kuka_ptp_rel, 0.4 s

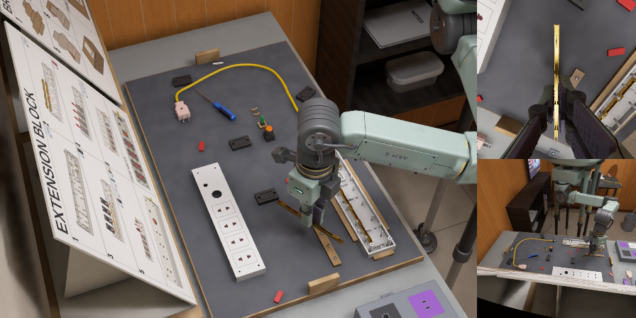R joints -102 89 75 102 88 105 36, 532 397 84, 0 1 -100, -58 -81 -1, 4. Torso joints 609. Base. Camera 588 1144 1124, 6 -64 -76, -100 -7 -2

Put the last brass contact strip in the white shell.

PTP_REL {A1 -4.98, A2 0.43, A3 0.08, A4 6.22, A5 -2.23, A6 -0.52, A7 -42.47}
GRIP(0.0)
